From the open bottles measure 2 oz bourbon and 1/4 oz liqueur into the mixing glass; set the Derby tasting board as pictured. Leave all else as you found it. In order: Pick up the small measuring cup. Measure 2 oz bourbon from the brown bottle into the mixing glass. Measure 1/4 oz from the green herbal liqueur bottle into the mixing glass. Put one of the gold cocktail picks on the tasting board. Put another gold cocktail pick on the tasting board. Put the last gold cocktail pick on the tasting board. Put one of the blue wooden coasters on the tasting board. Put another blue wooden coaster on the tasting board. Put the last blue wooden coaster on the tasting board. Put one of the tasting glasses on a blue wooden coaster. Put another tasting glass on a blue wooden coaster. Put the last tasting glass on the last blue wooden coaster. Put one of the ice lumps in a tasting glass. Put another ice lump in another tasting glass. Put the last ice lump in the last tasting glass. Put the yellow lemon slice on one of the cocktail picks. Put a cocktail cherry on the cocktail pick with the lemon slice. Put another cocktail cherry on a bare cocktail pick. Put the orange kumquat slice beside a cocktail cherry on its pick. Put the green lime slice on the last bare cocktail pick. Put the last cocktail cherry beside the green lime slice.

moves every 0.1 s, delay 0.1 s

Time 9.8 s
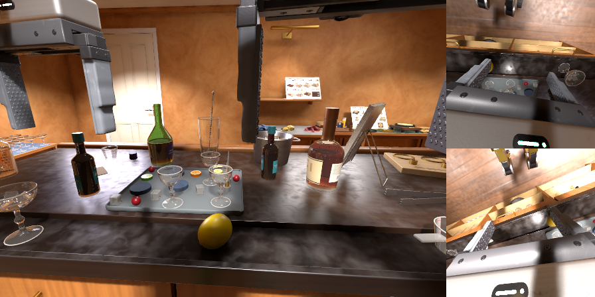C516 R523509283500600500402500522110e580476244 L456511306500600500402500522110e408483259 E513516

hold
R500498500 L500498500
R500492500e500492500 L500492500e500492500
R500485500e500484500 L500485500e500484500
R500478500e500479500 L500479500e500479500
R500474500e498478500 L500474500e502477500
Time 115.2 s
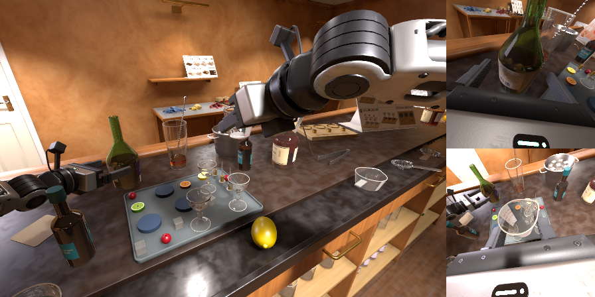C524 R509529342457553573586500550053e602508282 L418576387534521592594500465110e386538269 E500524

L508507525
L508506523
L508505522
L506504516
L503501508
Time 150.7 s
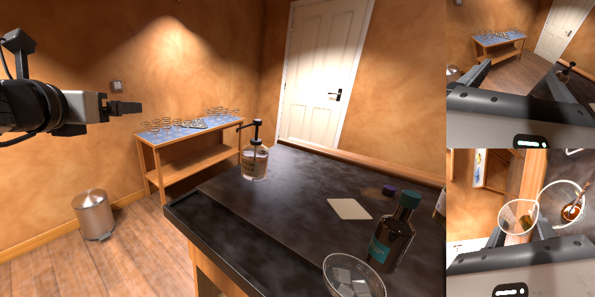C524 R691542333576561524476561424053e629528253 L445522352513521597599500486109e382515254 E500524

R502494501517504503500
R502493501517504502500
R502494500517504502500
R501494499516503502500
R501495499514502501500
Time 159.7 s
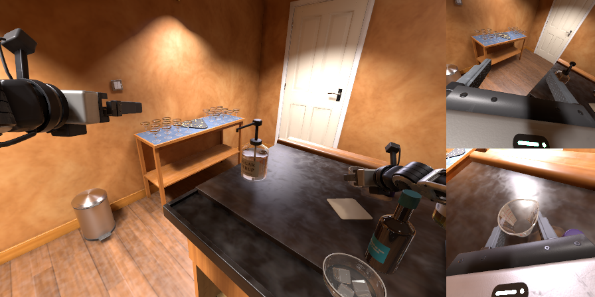C524 R614591393504553585600500495053e617542277 L445522352513521597599500486109e382515254 E500524

hold
hold
R500500500500500500523
hold
R500499501
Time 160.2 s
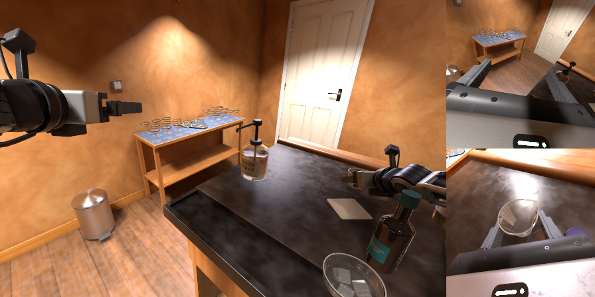C524 R614592393504553585600500495076e616542277 L445522352513521597599500486109e382515254 E500524

R500499499
R499494491
R499488481
R499481476500501500500
R498478475
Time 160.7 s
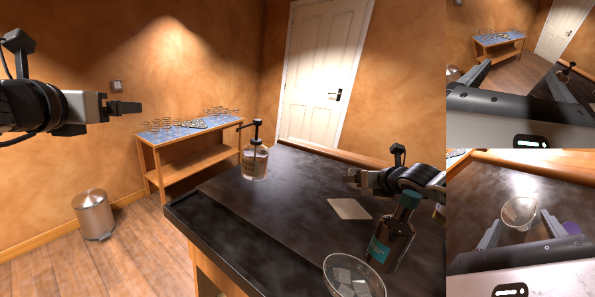C524 R613588388504553585600500495076e620541273 L446522352513521597599500486109e382515254 E500524

R495470476
R491462478500499500500
R480461479500497500500
R469464480499496500500
R463467481499496500500
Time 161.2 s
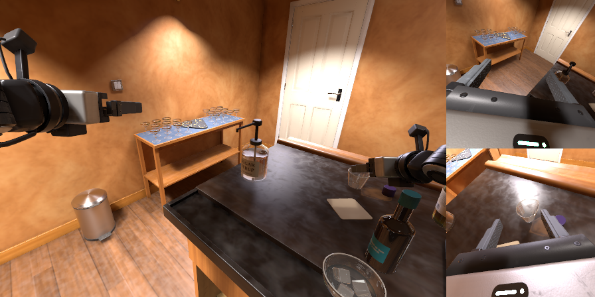C524 R607571375503553585600500497076e627536261 L445522352513521597599500486109e382515254 E500524

R462468482500496500500
R461468482500495500500
R461468481500495500500
R461468481499496500500
R462468481499496500500e497486504
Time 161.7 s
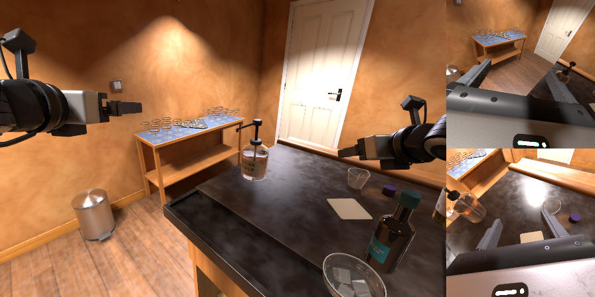C524 R587553365497553585600499504076e628533258 L445522352513521597599500486109e382515254 E500524

R462468482500495500500
R462469481500495501500
R462469481500496501500
R463471482500496500500
R473487487
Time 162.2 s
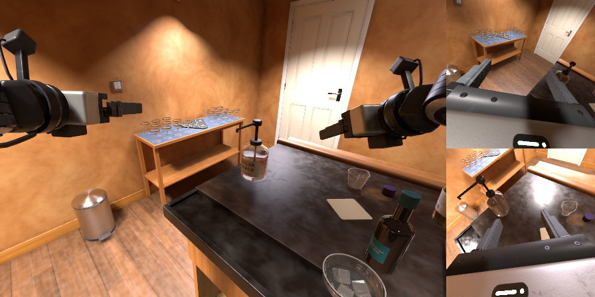C524 R567536355490553584599500512076e625526261 L446522352513521597599500486109e382515254 E500524

R485504493500498500500
R494510498
R499504500
hold
hold
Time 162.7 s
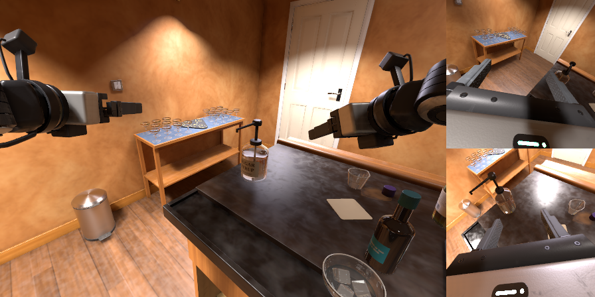C524 R561537352488553584599500514076e624524264 L445522352513521597599500486109e382515254 E500524

hold
B500500497
R500500500 B500500492
B500500486
B499500481
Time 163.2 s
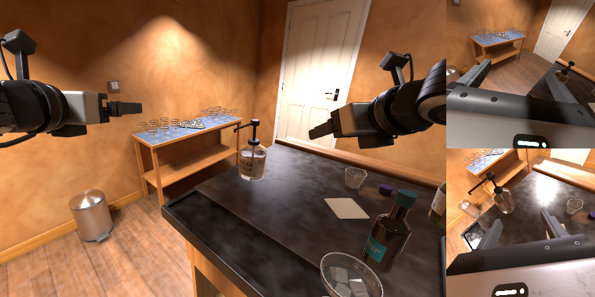C524 R561536352488553584599500514076e624524264 L446522352513521597599500486109e382515253 E500524

B499500475
R501500499 L501500500 B499500469
B499500464
B499500459
B499500454
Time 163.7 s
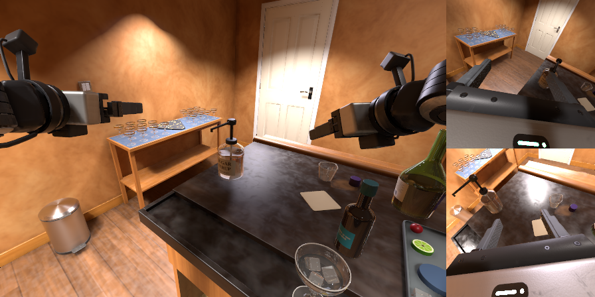C524 R561537352488553584599500514076e623524265 L446522352513521597599500486109e382515252 E500524

B499500449
L501500500 B499500444
R501500500 B499500440
B498500436
B498500432
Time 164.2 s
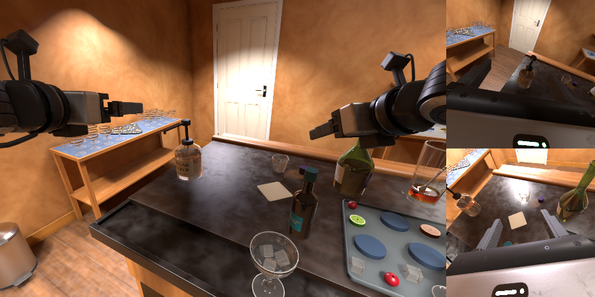C524 R561536352488553584599500515076e623524266 L446522353513521597599500486109e381515251 E500524

B498500428
B498500425
B498500422
R500500499500501500500 L501500500 B498501420
B498501418
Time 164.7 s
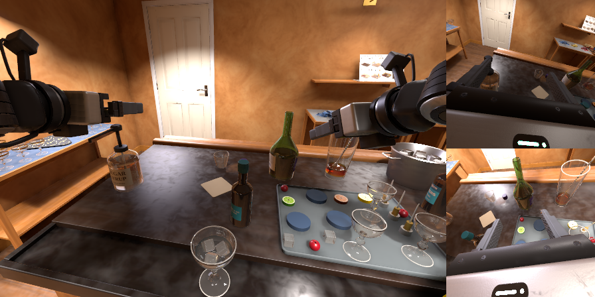C524 R561536352488553584599500514076e623524267 L446522353513521597599500486109e381515251 E500524

R500500500 B498500416
B498500414
B498500413
B498500413
B498500413
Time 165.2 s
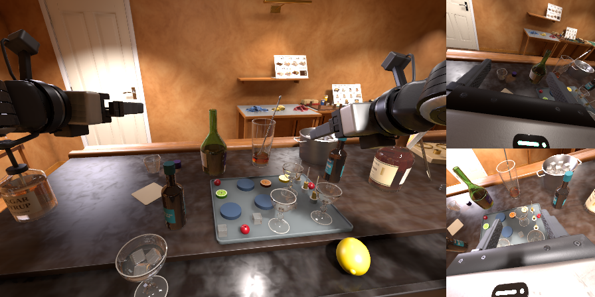C524 R562537352488553584599500514076e623524267 L446522353513521597599500486109e381515251 E500524

B498500413
B498500413
B498500414
B498500415
B498500416
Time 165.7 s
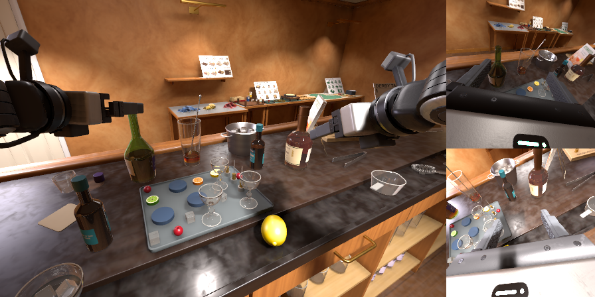C524 R562537352488553584599500514076e623524267 L446522353513521597599500486109e381515251 E500524

B498500418
B498500421
B498500424
B498501427
B498501430
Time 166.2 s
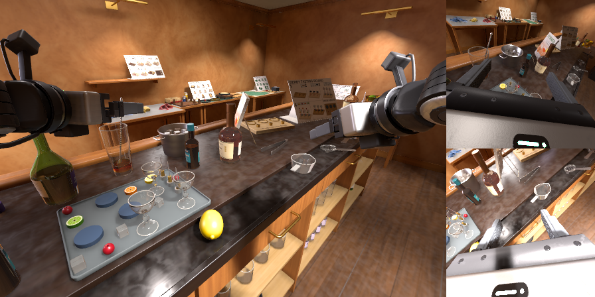C524 R562537352488553584599500514076e623524267 L446522353513521597599500486109e381515251 E500524

B498500434
B498500438
R500500500 B499500442
L499500499 B499500446
B499500451
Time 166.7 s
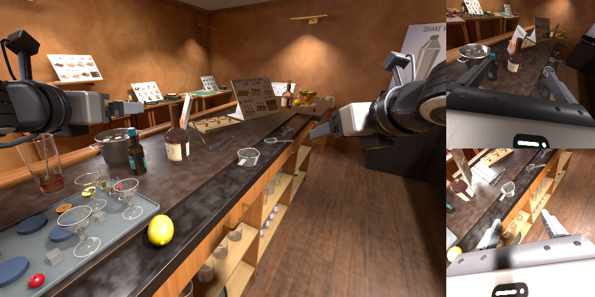C524 R562536352488553584599500514076e623524266 L446522353513521597599500486109e382515252 E500524

B499500456
R499500500 L499499500 B499500461
B499500466
B499500472
B499500477
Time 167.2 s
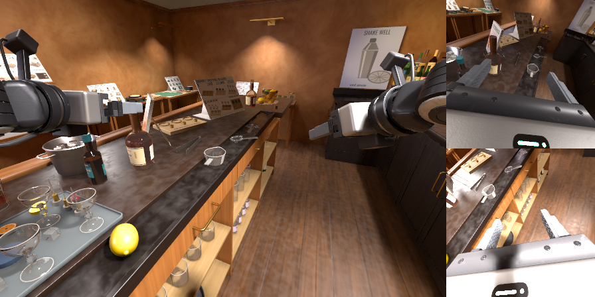C524 R561537352488553584599500514076e623524265 L446522353513521597599500486109e382515253 E500524

B500500483
R499500501500499500500 L499500499 B500500489
B500500495
B503500493
B511500481
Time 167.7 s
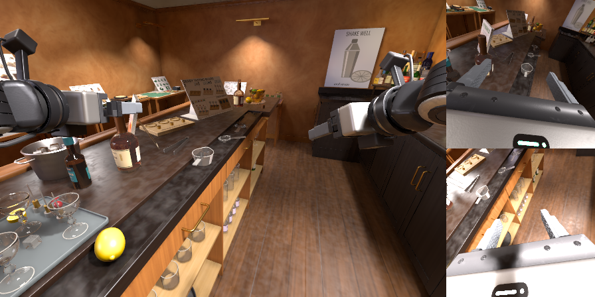C524 R561536352488553584599500515076e624524264 L446522352513521597599500486109e382515254 E500524

R501501501 B522499464
R502502502 L502502504 B532498449
B539498439
B542498433
R501500500 L501500500 B542498432
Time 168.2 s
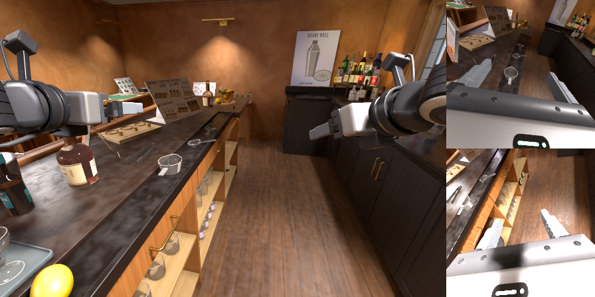C524 R561537352488553584599500515076e623524264 L446522353513521597599500486109e381515249 E500524

B539497435
R501500499500501500500 L501499499 B534498444
R500499499 B526499457
R498498499500500500500 B516499473
L498499498 B506499489
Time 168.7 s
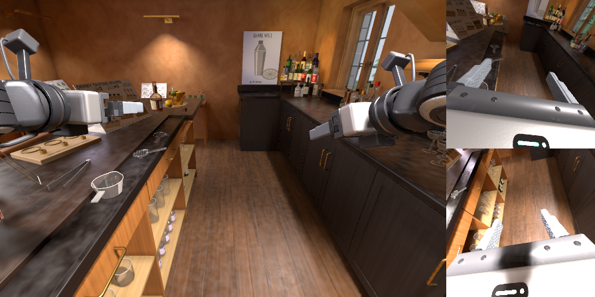C524 R561537352488553584599500514076e624524263 L446522353513521597599500487109e382515252 E500524

R499499499 L498499497
hold
hold
hold
R500501500 L501500501
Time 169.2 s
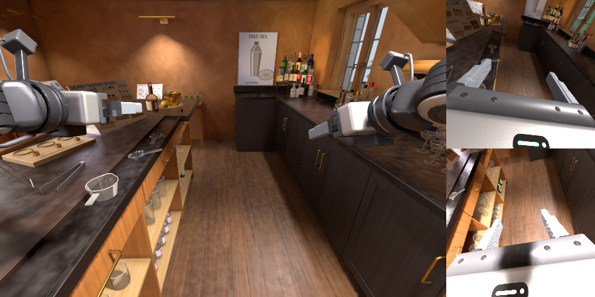C524 R561536352488553584599500514076e624524264 L445522352513521597599500486109e382515254 E500524

hold
hold
hold
hold
hold
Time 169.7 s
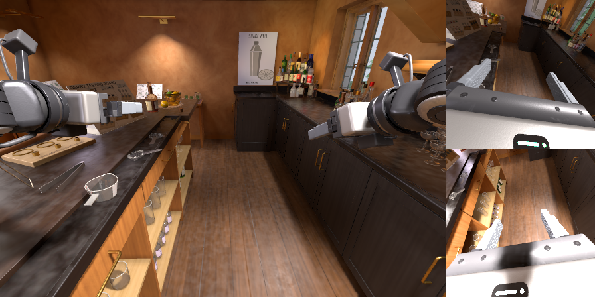C524 R561537352488553584599500514076e624524264 L445522352513521597599500486109e382515254 E500524

E509501
E533504
E567508
E600513
E622516
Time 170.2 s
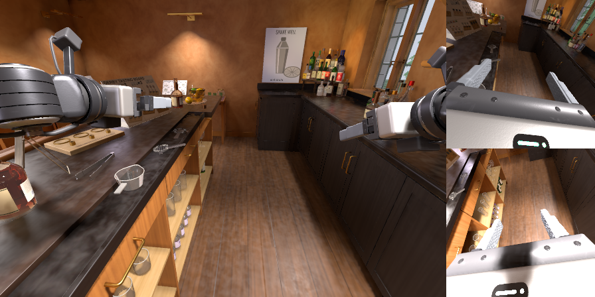C525 R581536341502553585600500498076e628524244 L467521360529521593596500470109e388515273 E509525

E629516
E619515
E594512
E558507
hold
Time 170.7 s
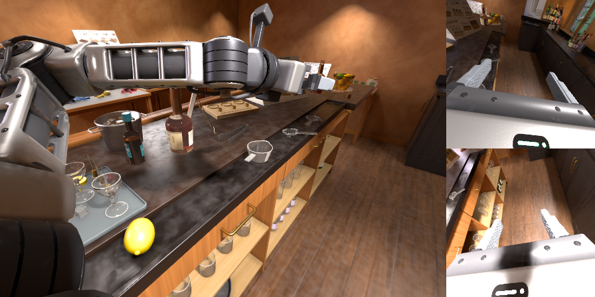C529 R632534277550553568581500441076e616522170 L550520358577521560561500421109e436513332 E544530

hold
hold
hold
hold
hold
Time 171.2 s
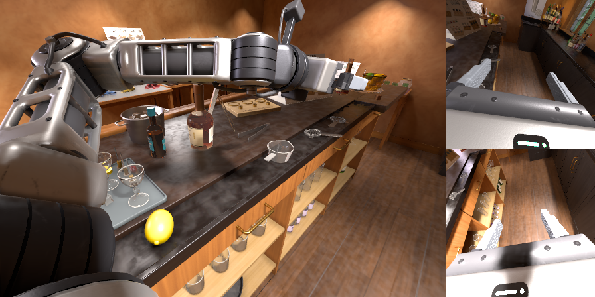C530 R635534269554553565577500436076e612522163 L558519355581521555556500417109e443513336 E548530

hold
L499501501
L498502502498499500500
L497505505496498499500
L495507508493496499500e498510503
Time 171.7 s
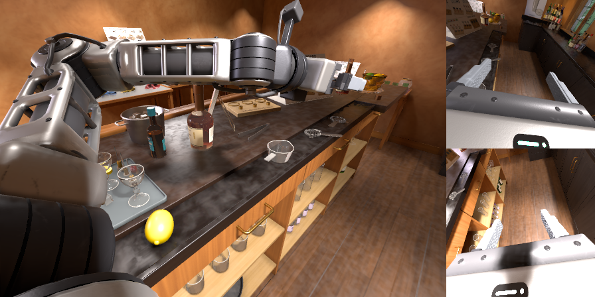C530 R635534269554553565577500436076e612522163 L558520355580521555557498418109e442513336 E548530

L492511511491495499500e497513503
L489514513489494499500e495514502
L485516515488492499500e494514501
L482519517486491499500e492517501
L478523519484489499500e491518500
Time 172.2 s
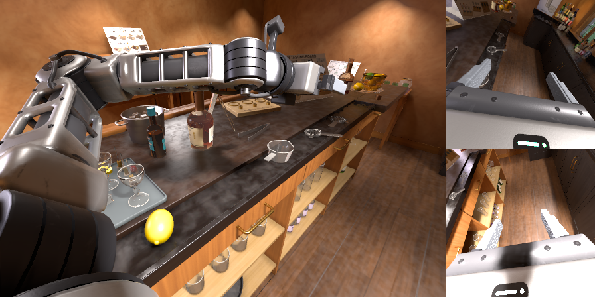C530 R635534269554553565577500436076e612522163 L552527362574531559566482427109e440519337 E548530

L474526521483488499500e489518498
L469528521482487500500e488521497
L464529520482485501500e484519495
L460531519481484502500e483515493
L456531518481484502500e481513491
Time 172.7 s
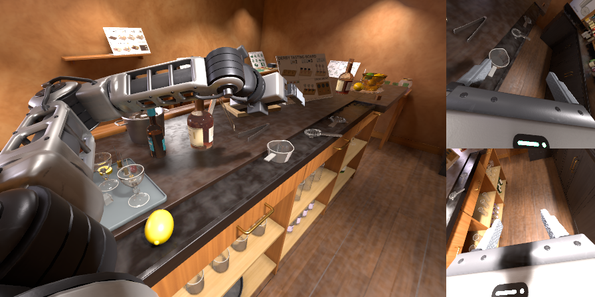C530 R635534269554553565577500436076e612522163 L536541372560550563580462454109e434530335 E548530

L452531515482483503500e479511489
L448529512482482503500e478507486
L446525508483482504500
L445521505484482505500
Re499500500 L445517501485483506500e481496484
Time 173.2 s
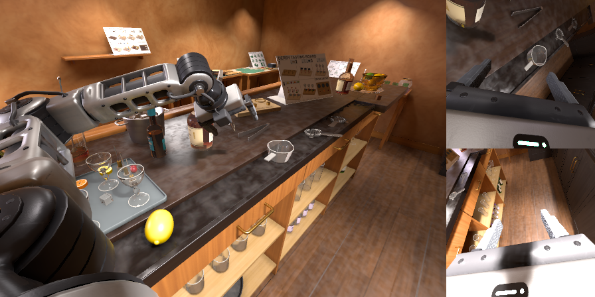C530 R635534269554553565577500436076e612522163 L509556379537573558591458496109e422534329 E548530

Re500501500 L447513498486484507500e482489483
L446510494487484508500e484484482
L447504492487483509500e485482483
L454497490489486508500e490481486
L463494489491488508500e492482488
